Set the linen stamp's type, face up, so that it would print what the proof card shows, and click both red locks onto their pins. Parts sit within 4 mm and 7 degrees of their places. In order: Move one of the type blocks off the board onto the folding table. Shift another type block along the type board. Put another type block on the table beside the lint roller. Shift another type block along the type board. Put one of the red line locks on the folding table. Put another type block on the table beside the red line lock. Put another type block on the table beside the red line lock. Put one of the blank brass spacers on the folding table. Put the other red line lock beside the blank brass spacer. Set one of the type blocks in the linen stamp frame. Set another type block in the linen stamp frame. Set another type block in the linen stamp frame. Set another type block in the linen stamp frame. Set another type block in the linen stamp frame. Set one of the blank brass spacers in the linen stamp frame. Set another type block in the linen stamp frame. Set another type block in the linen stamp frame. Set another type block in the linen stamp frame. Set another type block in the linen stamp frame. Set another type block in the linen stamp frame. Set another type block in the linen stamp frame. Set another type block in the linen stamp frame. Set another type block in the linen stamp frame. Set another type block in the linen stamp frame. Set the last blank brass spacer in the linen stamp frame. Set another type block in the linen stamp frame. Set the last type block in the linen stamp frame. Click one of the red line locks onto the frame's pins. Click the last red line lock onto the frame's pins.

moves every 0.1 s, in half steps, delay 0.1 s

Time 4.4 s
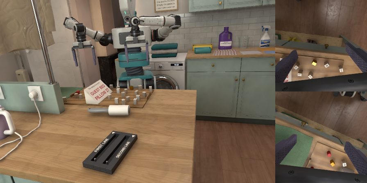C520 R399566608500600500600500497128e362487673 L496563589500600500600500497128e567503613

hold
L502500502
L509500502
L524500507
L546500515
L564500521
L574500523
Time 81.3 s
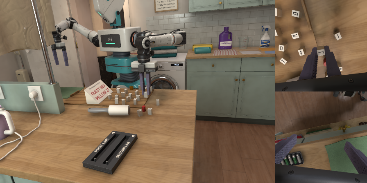C520 R345566631500600500579500438128e353487705 L507592491500600501592500461019e559525544

L503548493
L498530500
L498516500
hold
hold
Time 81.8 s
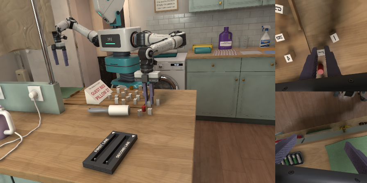C520 R345566631500600500579500438128e354487705 L508602490500600500592500461019e559527544

L498500500500500500510
L498500500500500500508
hold
L500500500
hold
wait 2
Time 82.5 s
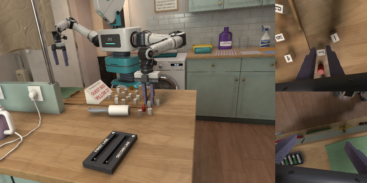C520 R345566631500600500579500438128e353487705 L508602490500600500592500461027e559527544

hold
L500480500
L500462500
L493456506500504500500
L481460516500512500500
L460476533500524500500e496490499
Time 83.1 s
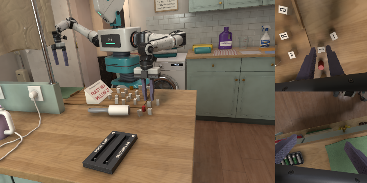C520 R345566631500600500579500438128e353487705 L507595490500600500591500460027e559526544

L439492552500538500500e489490494
L422498568500548500500e483492487
L410500576502556500500
L405496582502560500500
L405488582502560502500
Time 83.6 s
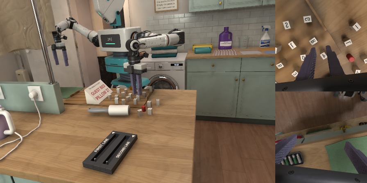C520 R345566631500600500579500438128e353487705 L490592505500600499570499429027e555524542

L405470583502558502500
L403452582500558502500e434468467
L403448582500560500500
L405452582502560500500
L405466582502558500500
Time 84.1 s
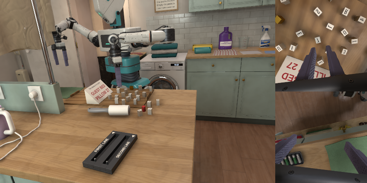C520 R345566631500600500579500438128e354487705 L461582530501600499514499401027e533516531

L405480582502558502500
L405492582502560502500e395480487
L405498582502560502500
L404500580500558502500
L406502579500556502500
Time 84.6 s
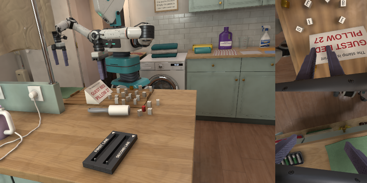C520 R345566631500600500579500438128e354487705 L435578553501600500458500409027e502511528

L418500568500550502500
L436506554500540502500e423496521
L460534533500524502500
L481560516500512502500
L493562506
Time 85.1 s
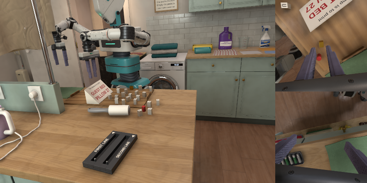C520 R345566631500600500579500438128e354487705 L418581567501600499429500429027e484512532

L498550500
L500526500
L502508500
hold
hold
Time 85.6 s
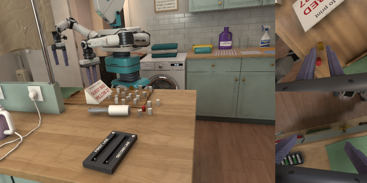C520 R345566631500600500579500438128e354487705 L417591568500600500428500431027e483518532

L500514498500502500500
L502528498
L502534500
L500532500
L500524500
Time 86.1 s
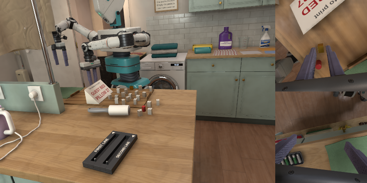C520 R345566631500600500579500438128e354487705 L417596568500600500427500431027e483521532

L500512500
L500504500
hold
L500500500500500500473
hold
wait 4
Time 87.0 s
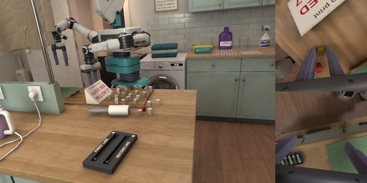C520 R345566631500600500579500438128e354487705 L417600568500600500427500431027e482523532

hold
hold
hold
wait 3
L500478500
L500454500e502470502
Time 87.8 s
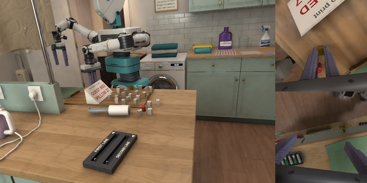C520 R345566631500600500579500438128e354487705 L417600568500600500427500431015e482523532

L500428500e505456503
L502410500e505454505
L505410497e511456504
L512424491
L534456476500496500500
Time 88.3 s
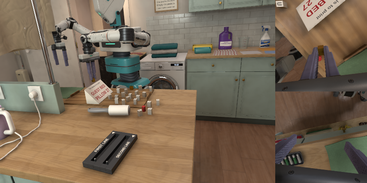C520 R345566631500600500579500438128e354487705 L418580568500600500427500431015e484512532

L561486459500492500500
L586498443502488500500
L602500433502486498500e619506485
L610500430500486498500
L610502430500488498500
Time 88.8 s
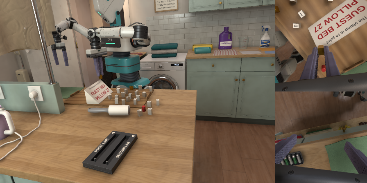C520 R345566631500600500579500438128e353487705 L436575555499600500433500426016e507511528

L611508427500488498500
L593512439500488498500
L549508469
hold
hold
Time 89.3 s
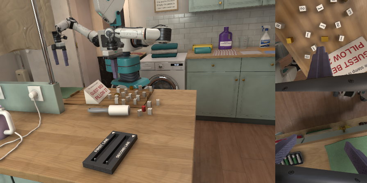C520 R345565631500600500579500438128e353487705 L461576540499600501441500419000e535517532

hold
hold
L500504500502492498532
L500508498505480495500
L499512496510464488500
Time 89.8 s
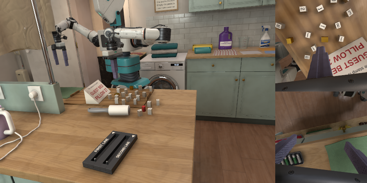C520 R345566631500600500579500438128e354487705 L461576540500600501443501418000e534517531

L499518496514450481500
L499524494513438475500
L498524492512432469500
L499526494509430465500e445502489
L499528494507430464500e445504491
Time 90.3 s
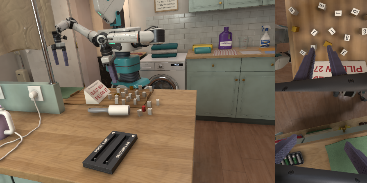C520 R345566631500600500579500438128e354487705 L460582538516597516491518402032e524518528

L499528494502432461500e445506493
L499526494500434459500e446508495
L499522494498442460500
L499520494496452464500
L499516496497466474500
